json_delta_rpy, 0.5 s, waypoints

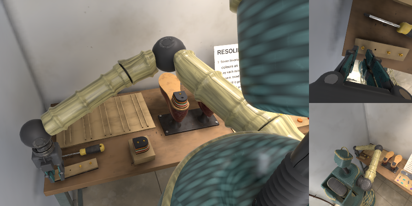R 545 328 52, 1 -1 -100, -14 -99 1, 23. Base. Camera 2 204 822, 66 -32 -67, -41 -91 3

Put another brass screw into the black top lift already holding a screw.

{"arm": {"position": {"x": 0.2, "y": -1.8, "z": -15.5}}, "base": {"forward": 0.2, "left": 0.1, "turn_left": 0.0}}
